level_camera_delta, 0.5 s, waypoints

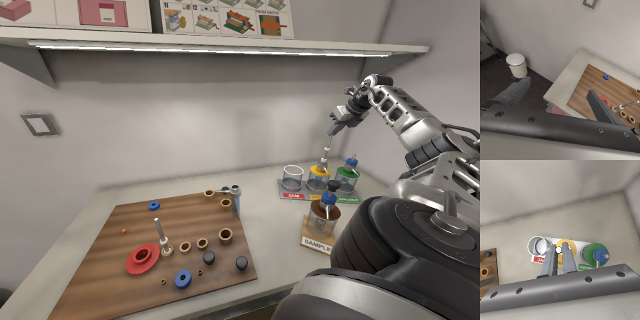R 380 215 632, -12 85 51, 97 0 23, 10. L -470 203 2, -49 54 68, 81 -1 59, 110. Base. Head -48 29. Camera 1372, 0 48 88, 100 0 0

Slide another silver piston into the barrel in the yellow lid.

R500552500500500500490 L500500500 B500500500
